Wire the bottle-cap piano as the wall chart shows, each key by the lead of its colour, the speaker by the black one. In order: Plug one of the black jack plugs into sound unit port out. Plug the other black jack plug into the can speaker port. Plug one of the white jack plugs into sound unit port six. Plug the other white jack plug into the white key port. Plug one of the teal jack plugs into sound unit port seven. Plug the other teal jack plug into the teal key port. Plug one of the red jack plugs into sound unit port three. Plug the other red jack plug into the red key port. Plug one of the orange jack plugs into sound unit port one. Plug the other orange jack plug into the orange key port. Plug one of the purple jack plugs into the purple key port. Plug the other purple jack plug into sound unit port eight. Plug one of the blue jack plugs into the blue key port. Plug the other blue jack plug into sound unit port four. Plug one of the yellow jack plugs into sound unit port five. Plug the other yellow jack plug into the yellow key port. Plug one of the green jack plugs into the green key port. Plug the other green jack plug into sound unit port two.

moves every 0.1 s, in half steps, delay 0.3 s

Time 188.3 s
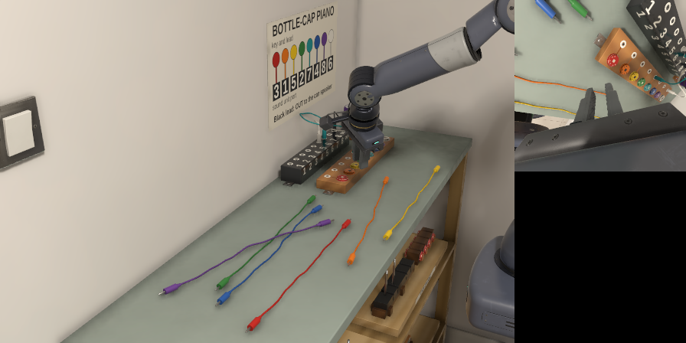C523 R559639576508591541458465584020e622540525

R475506434506480471500
R477508434506480469500
R476514438506480469500
R476518438508480471500
R475522440508482471500
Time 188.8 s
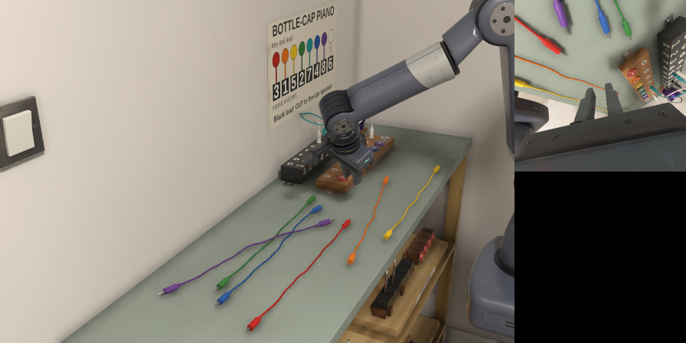C523 R552640557524583551434476571020e609544520

R475524440506482471500
R477526440506480471500
R479524445506482473500
R488516467504488482500
R498504491
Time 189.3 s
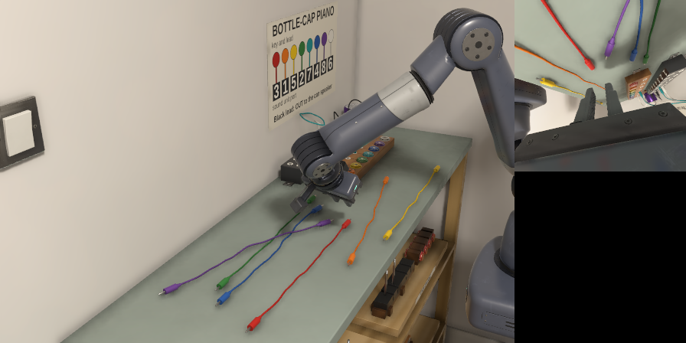C523 R545646540535570562417492556020e593552512

hold
hold
hold
hold
R504500503
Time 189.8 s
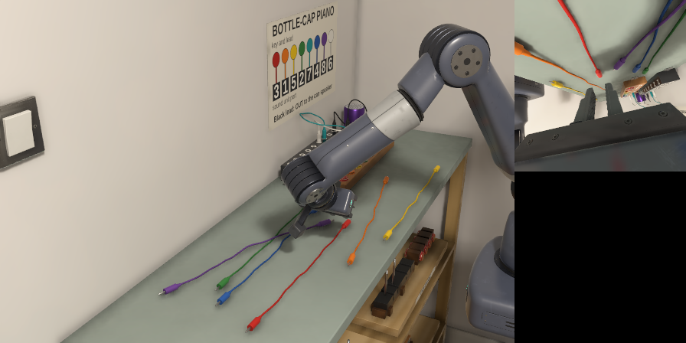C523 R543649533538564567413500549020e586558506

hold
hold
hold
R511516518500502500500
R520532535
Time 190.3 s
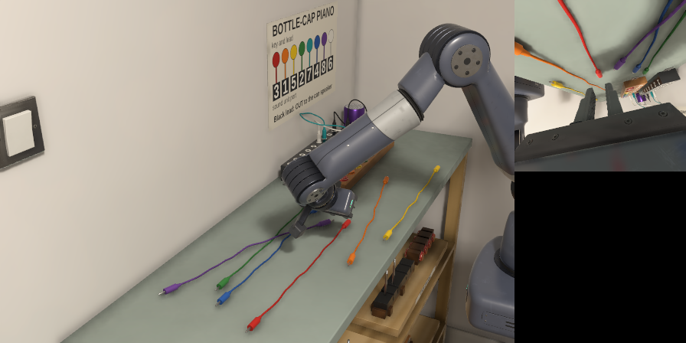C523 R543649534538564567413500549020e586558506

R522536535500502500500
R519532526
R514530521
R511526516
R508514510
